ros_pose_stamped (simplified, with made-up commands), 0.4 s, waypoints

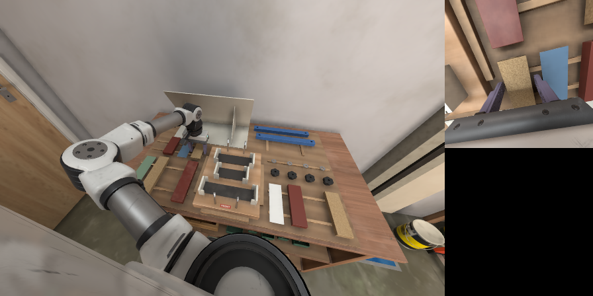R 696 307 37, 0 0 -100, -12 99 0, 62. Base. Camera 246 26 590, 66 22 -72, 32 -95 0
pose: {position: {x: 0.6960, y: 0.3065, z: 0.0370}, orientation: {x: -0.059, y: 0.998, z: 0.001, w: 0.002}}
gripper: {position: 0.0624}
base: {forward: 0.0000, left: 0.0000, turn_left: 0.000}

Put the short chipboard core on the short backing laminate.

pose: {position: {x: 0.6961, y: 0.3065, z: 0.0356}, orientation: {x: -0.059, y: 0.998, z: 0.001, w: 0.002}}
gripper: {position: 0.0444}
